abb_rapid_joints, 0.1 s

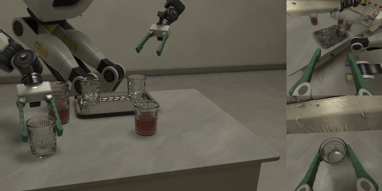R joints 14 64 -38 106 43 -43 -109, 444 -621 66, 66 -46 -60, -57 -82 0, 78. L joints 80 62 -87 124 -23 1 -144, 369 117 168, 0 -83 -56, -100 0 0, 96. Torso joints 230. Camera 1083 -1177 468, -47 82 -34, 86 50 2
T_ROB_R: MoveAbsJ [13.8,64.1,-37.5,105.6,43.1,-43.4,-109.4], vmax, fine, tool0;
T_ROB_R: g_MoveTo 77.9;
T_ROB_L: MoveAbsJ [79.6,62.0,-87.1,123.9,-23.5,1.3,-143.5], vmax, fine, tool0;
T_ROB_L: g_MoveTo 95.9;
Set_torso [230.0];

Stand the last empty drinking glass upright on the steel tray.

T_ROB_R: MoveAbsJ [13.8,64.1,-37.6,105.5,43.3,-43.4,-109.5], vmax, fine, tool0;
T_ROB_R: g_MoveTo 58.1;
